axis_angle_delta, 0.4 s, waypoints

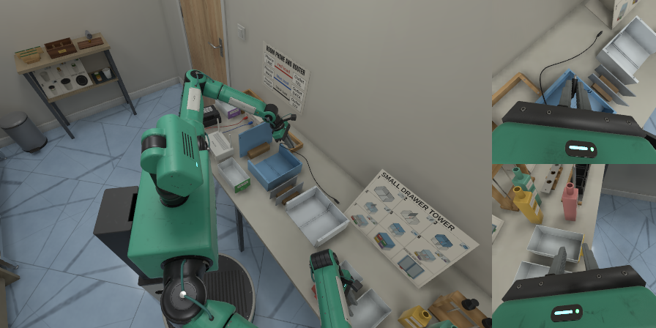R 576 -264 182, 44 -55 -71, -68 -72 13, 32. L 530 481 213, 51 -27 -82, -48 -88 -1, 10. Base. Camera 215 -409 1190, 6 63 -77, 99 -12 -2

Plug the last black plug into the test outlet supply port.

right position: 0.0 0.0 0.0
left position: 0.9 -1.1 -0.1; rotation: -0.14 -0.23 -0.96 1.2; gripper: 0.0
base: 0.0 0.2 0.9
